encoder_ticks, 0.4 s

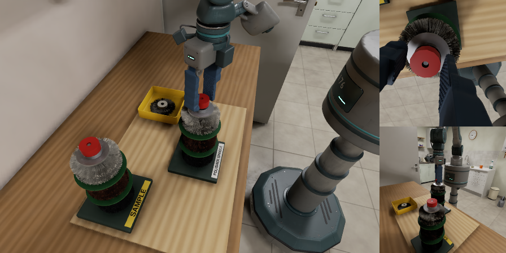R joints -20 43 90 0 47 -124, 604 209 1104, -1 0 -100, -59 -80 0, 46. Torso joints 387. Camera 604 626 1443, 7 -67 -74, -99 -11 1
1820,2541,3068,2050,2584,640,46,387

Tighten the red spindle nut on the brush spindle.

1822,2548,3054,2041,2587,382,46,387
